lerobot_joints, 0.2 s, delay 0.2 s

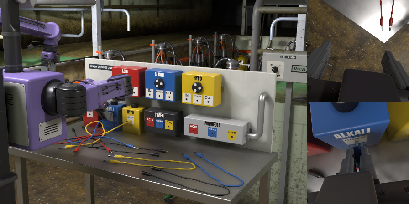R joints 91 4 78 72 -102 -81 103, 639 58 77, 63 0 -78, 0 -100 0, 13. L joints 167 24 24 105 -4 -96 -6, 439 232 283, -6 13 -99, -91 -42 0, 94. Torso joints 666. Base. Camera -995 -1214 610, 83 51 -22, 52 -85 0
{"right_j1.pos": 90.7, "right_j2.pos": 3.6, "right_j3.pos": 78.3, "right_j4.pos": 72.3, "right_j5.pos": -101.7, "right_j6.pos": -80.7, "right_j7.pos": 102.9, "right_grip.pos": 14, "left_j1.pos": 166.5, "left_j2.pos": 23.8, "left_j3.pos": 24.0, "left_j4.pos": 105.1, "left_j5.pos": -4.0, "left_j6.pos": -96.2, "left_j7.pos": -5.7, "left_grip.pos": 100, "t1.pos": 666.3, "forward.pos": 0.0, "left.pos": 0.0, "turn_left.pos": 0.0}

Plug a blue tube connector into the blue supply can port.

{"right_j1.pos": 89.9, "right_j2.pos": 1.3, "right_j3.pos": 78.2, "right_j4.pos": 65.3, "right_j5.pos": -102.7, "right_j6.pos": -76.7, "right_j7.pos": 97.7, "right_grip.pos": 0, "left_j1.pos": 165.7, "left_j2.pos": 23.9, "left_j3.pos": 23.9, "left_j4.pos": 104.4, "left_j5.pos": -4.1, "left_j6.pos": -96.2, "left_j7.pos": -6.1, "left_grip.pos": 100, "t1.pos": 666.3, "forward.pos": -0.4, "left.pos": 0.0, "turn_left.pos": 0.0}
